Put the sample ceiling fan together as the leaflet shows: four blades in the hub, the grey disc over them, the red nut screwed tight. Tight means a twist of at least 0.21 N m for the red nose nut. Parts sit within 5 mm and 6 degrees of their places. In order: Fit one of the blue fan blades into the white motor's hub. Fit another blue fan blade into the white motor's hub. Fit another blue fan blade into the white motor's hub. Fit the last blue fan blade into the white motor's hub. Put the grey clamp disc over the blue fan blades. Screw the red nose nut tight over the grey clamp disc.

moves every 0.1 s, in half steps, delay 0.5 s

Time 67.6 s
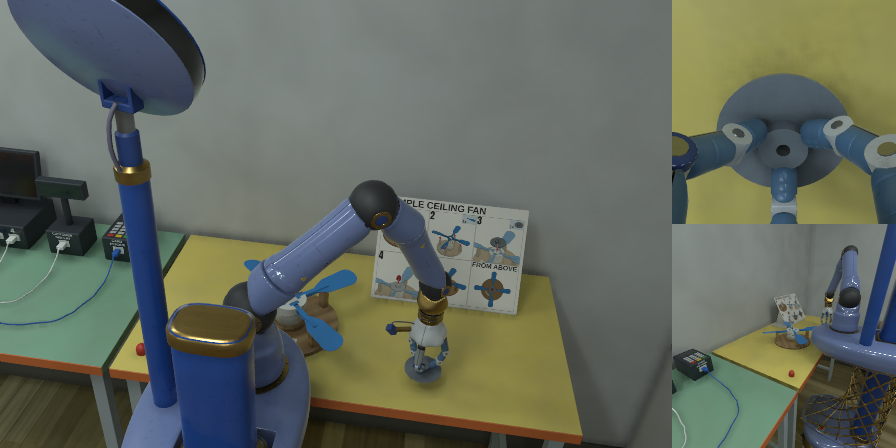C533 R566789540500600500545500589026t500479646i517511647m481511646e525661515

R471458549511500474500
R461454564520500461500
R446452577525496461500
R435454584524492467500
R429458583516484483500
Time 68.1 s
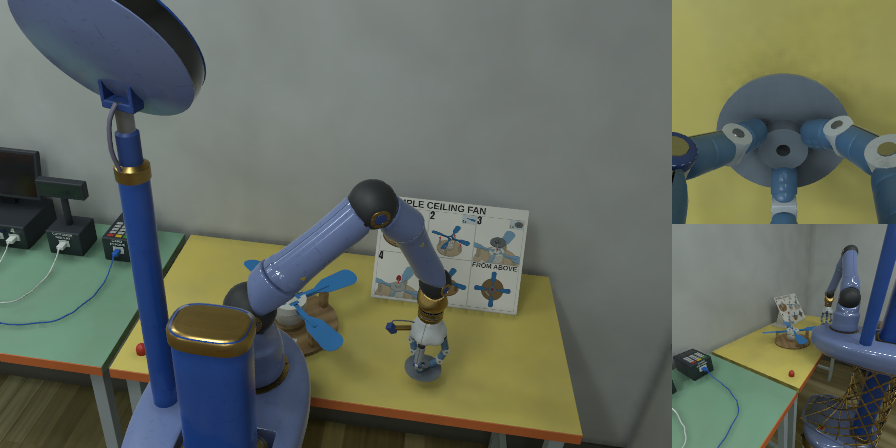C533 R565786543504600501545497589026t500479646i517511647m481511646e521658516

R422460580506474496500i488491494
R416464573500468500500t500511496i487491494m512493494
R410470567499464502500t500513495i485490493m514492493
R400474558497462501500t500514494i483489491m516491492
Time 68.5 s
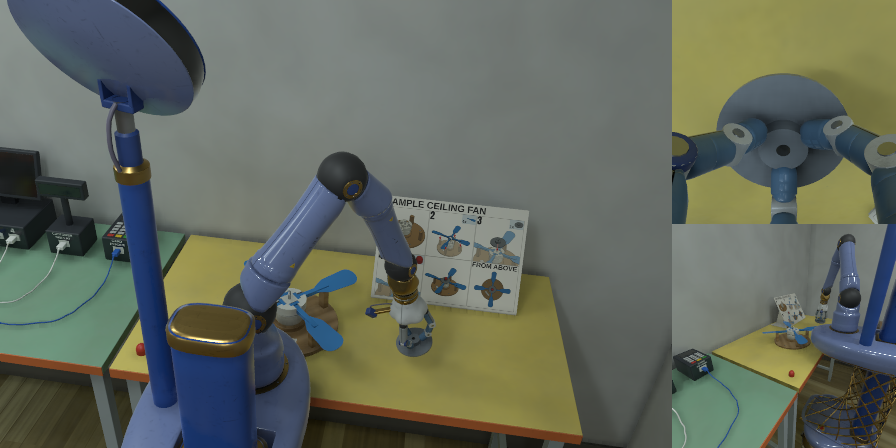C533 R555776559530594518538471588026t500479646i517511647m481511646e501647526

R395476550497460501500t500515493i482489490m516490491
R390482541497460501500
R388486530494460504500
R390494520480464511500
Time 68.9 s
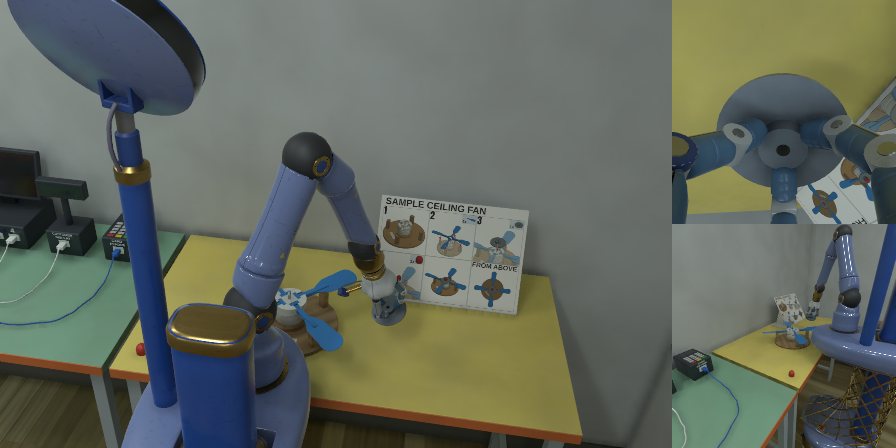C533 R539769574529592525521468592026t500479647i517510647m481511646e489642526

R394498510465466518500
R402504503459470520500
R415508497460478518500
R436516493471484514500
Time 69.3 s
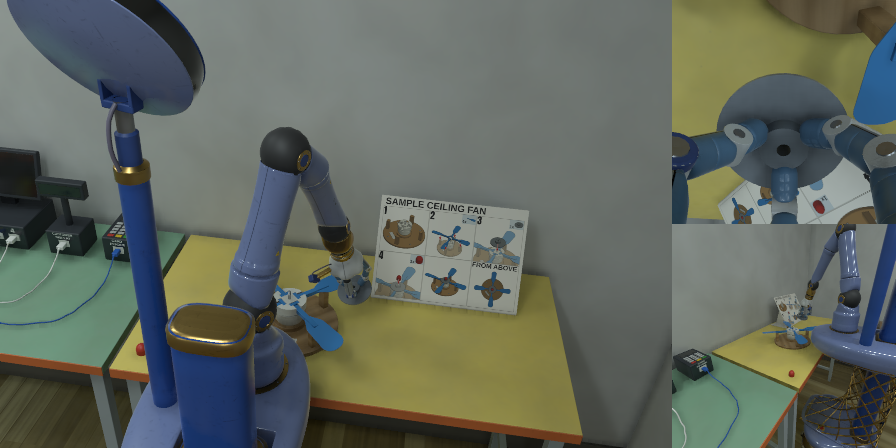C533 R513763584519593530490471595025t500480646i517510647m482511646e480639522

R460522492484488507500
R481516494494494504500t500512495i484490492m513492494
Rt500510496i487492494m511493495
hold
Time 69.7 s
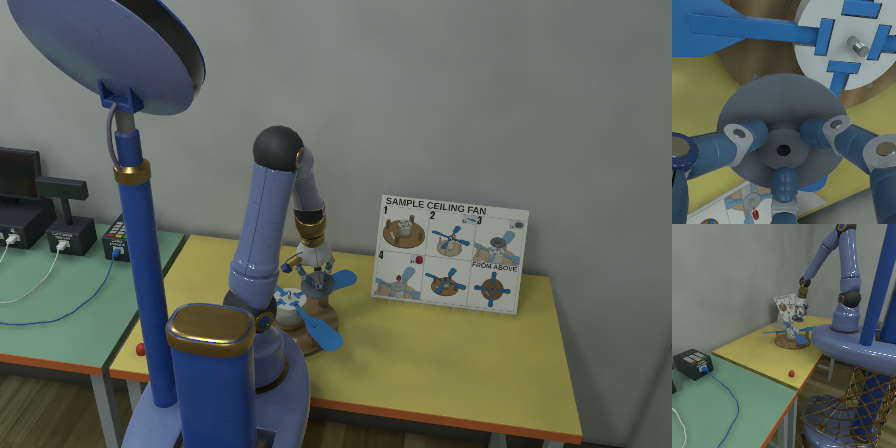C533 R493764584505599510473492596025t500480646i517510647m482511646e481640527

Ri487492493
R497500501
R487502510
R479506519499500502500
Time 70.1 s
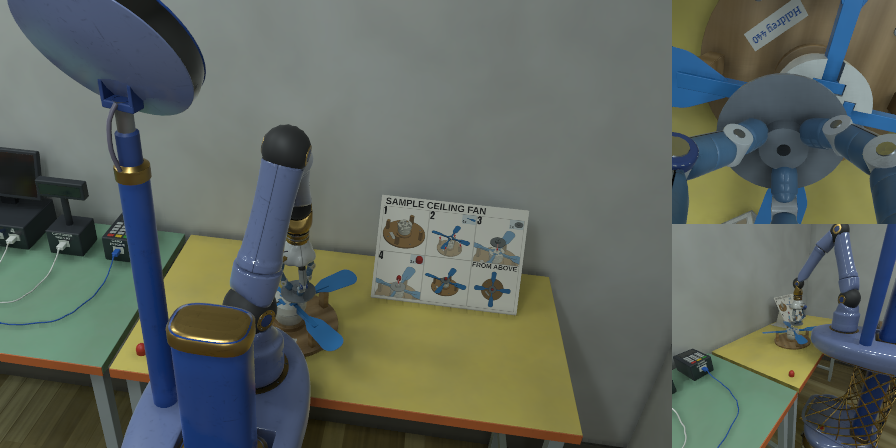C533 R486767583500600500467500594025t500479646i517510647m481511646e483642531

R476508522
R476508521501500503500
R484510513
R494512504
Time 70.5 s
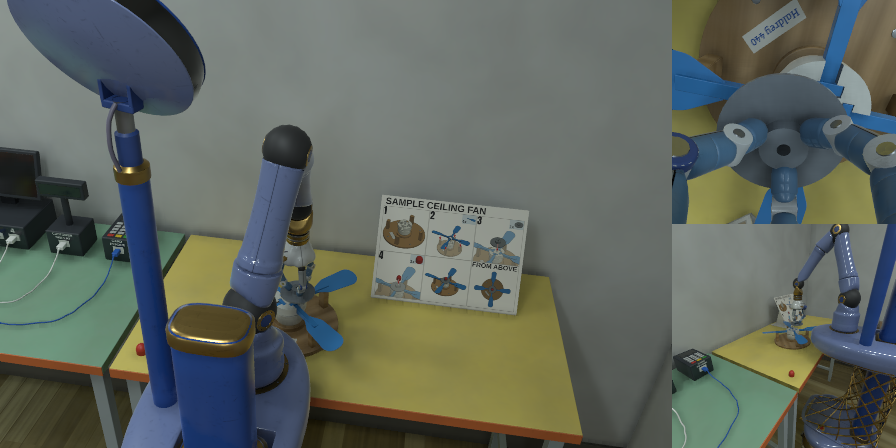C533 R485767584500600500467500594026t500479647i517510647m481511646e483642532

R499512502
R500510500
hold
hold
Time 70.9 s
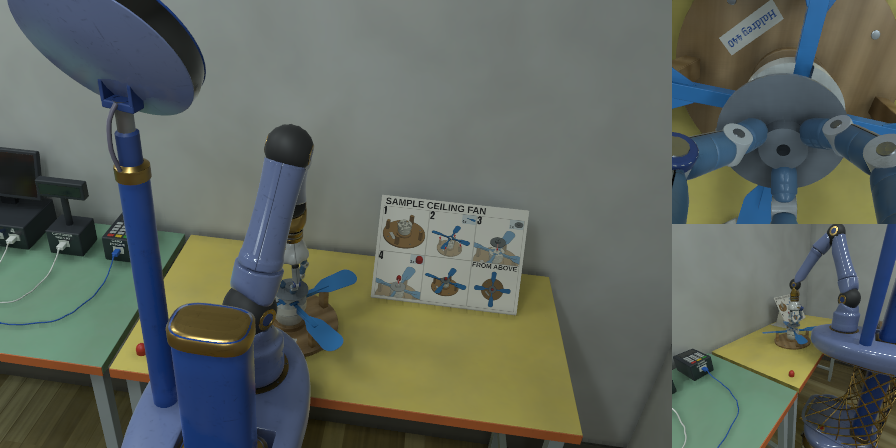C533 R480769588499600500467500594026t500479647i517510647m481511646e484644536

hold
R500504500
R502508501
R502510501
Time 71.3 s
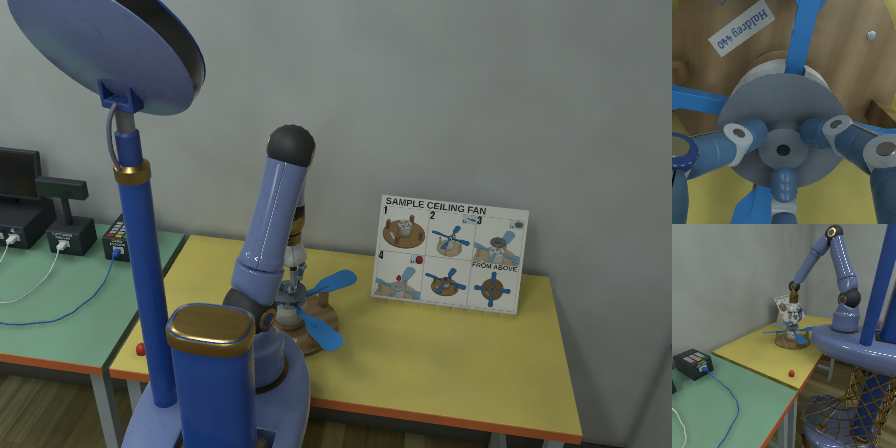C533 R480771588499600500467500594026t500479647i517510647m481511646e484644538

R500508500
R498508499
R500506500
R500504500
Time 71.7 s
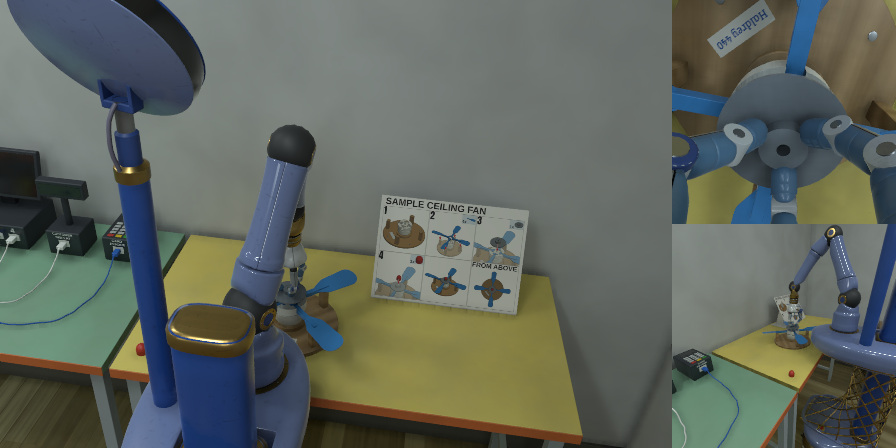C533 R480772588499600500467500594026t500479647i517510647m481511646e485645539

hold
hold
hold
R501506498
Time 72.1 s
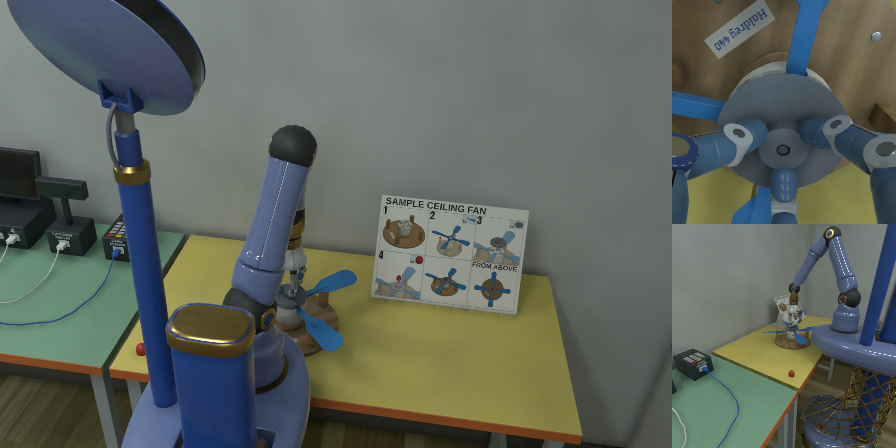C533 R480774588499600500467500594026t500479647i517510647m481511646e485646540

R501512498
R500512500
R500508500
R500504500
hold
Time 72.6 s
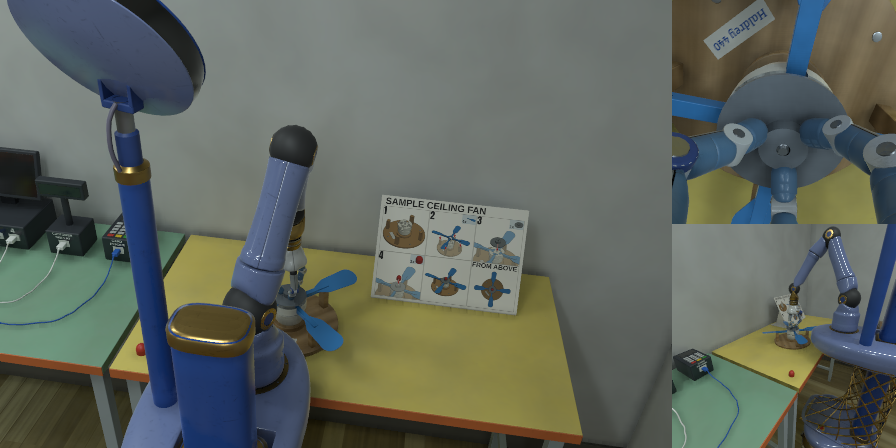C533 R480775588499600500467500594026t500479647i517510647m481511646e485646541

Rt500512495i485492493m513492494
Rt500513494i483491491m515491492
Rt500510495i487493493m512493494
Rt500503498i496497498m504498498
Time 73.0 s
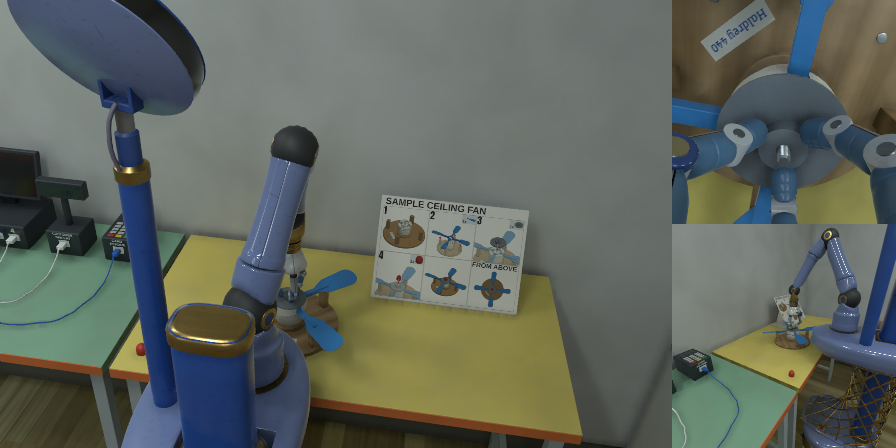C533 R480777588499600500467500594026t500479646i517510647m481511646e486647542

R500500500t500499500i501500500m499500500
R500498500t500499500m499501500
R500496500t500498500i501501500m498501500
R500492500t500498500i502501500m498501500
R500484500t500494500i506504500m495503500
R500474500t500493500i508504499m494503500
R499464502500498500500t500494500i506503500m496502500
R491456505504492500500m498501500
R480454511514482497500
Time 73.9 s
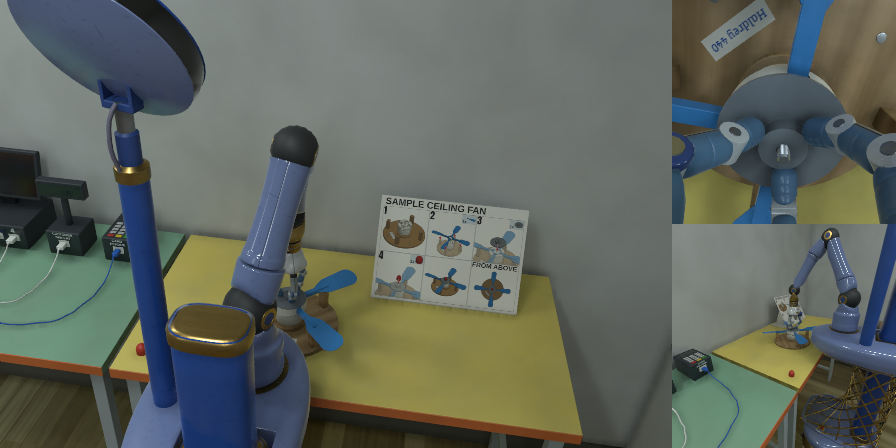C533 R480776588499600500467500594031t500477646i519511647m479512646e486646541

R460464518528474494500
R439476527537466494500
R423488529542460493500
R414494525539454494500
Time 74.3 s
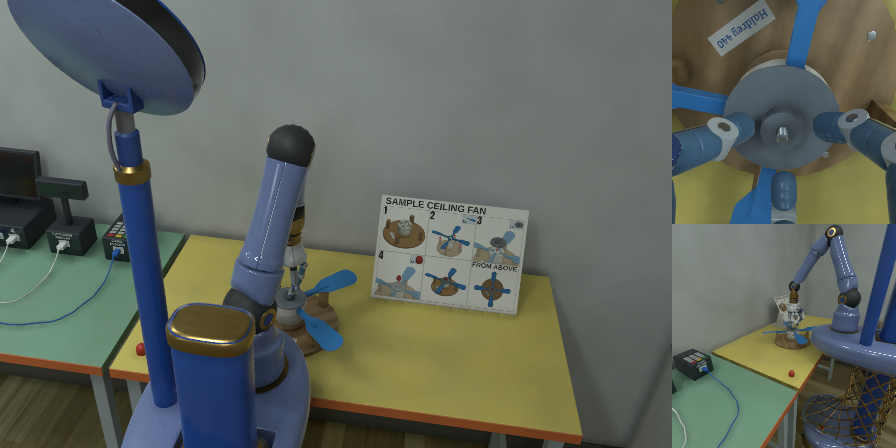C533 R479769588499600501465498593044t500469646i526515647m474515646e483643535

R400496517525446493500
R392498510512440492500
R393500501504438491500
R401500494502440490500
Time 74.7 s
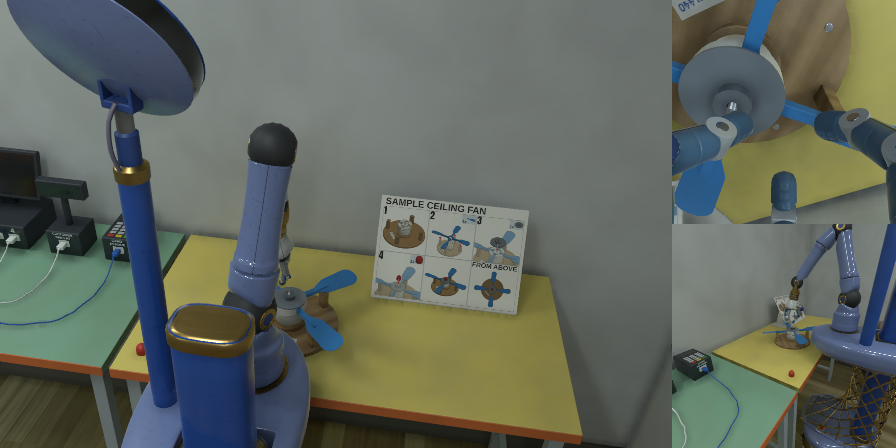C533 R468763594501597526443479579045t500469646i526515647m474515646e474639527

R403500484504438491500
R406500476504438491500
R409500469506438490500e492504514
R413502464506440490500e490504513
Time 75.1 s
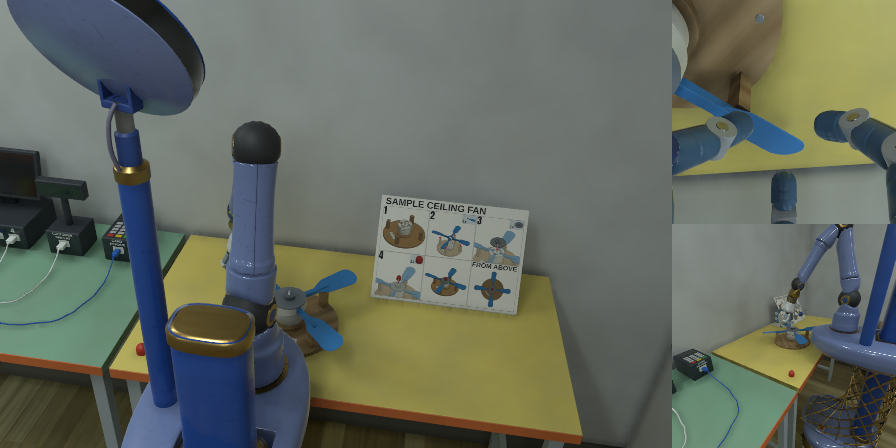C533 R445762597493593536414476545045t500469646i526515647m474515646e468639528

R418506458506440490500
R421508450506440492500
R422512442506440492500
R426516439506440492500
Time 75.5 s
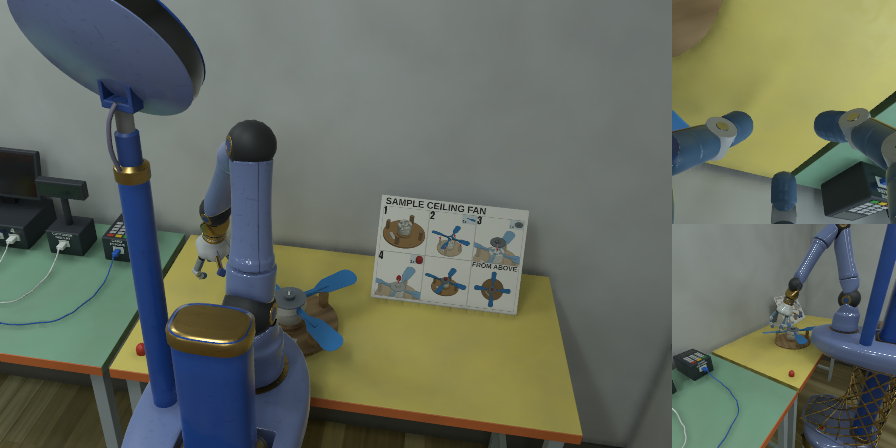C533 R424762592484593534401483500045t500469646i526515647m474515646e465640531

R428526433506438490500
R432534429503440488500
R441542433493446480500
R453550442484452470500
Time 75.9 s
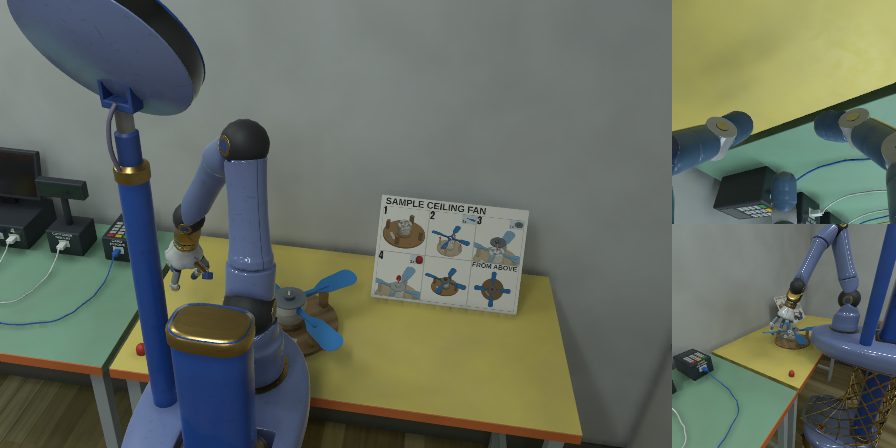C533 R407763581477593529410492456045t500469646i526515647m474515646e461641533

R462560450478456465500
R470566457478462465500
R481564473485470474500
R493556486491478485500
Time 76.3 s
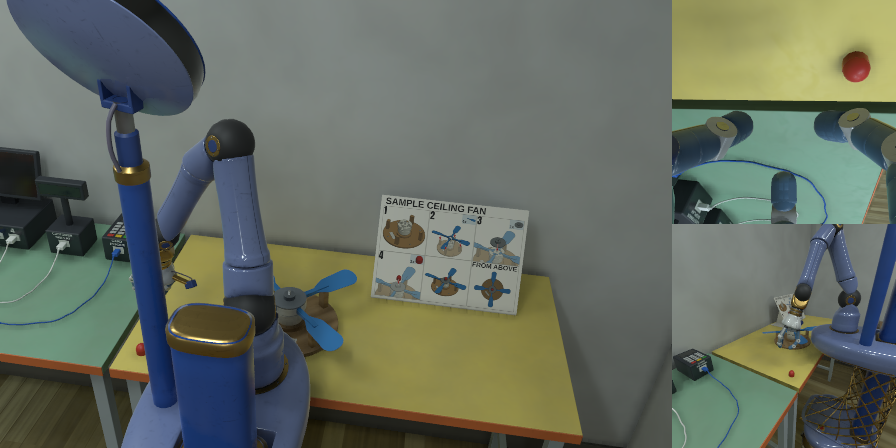C533 R391772565479596517441502419045t500469646i526515647m474515646e453645542

R499532493495488496500
R501510498500496500500
hold
R500500500500500500500
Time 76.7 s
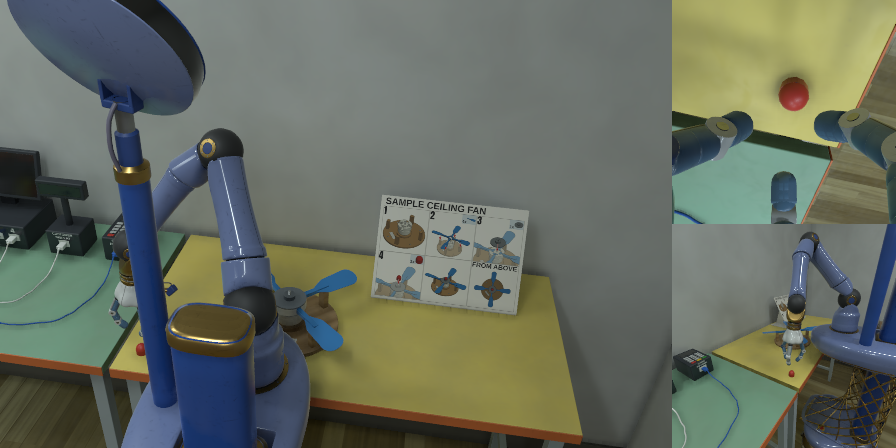C533 R386784557498600502463501407045t500469646i526515647m474515646e443662563

hold
hold
R506514502
R508532506
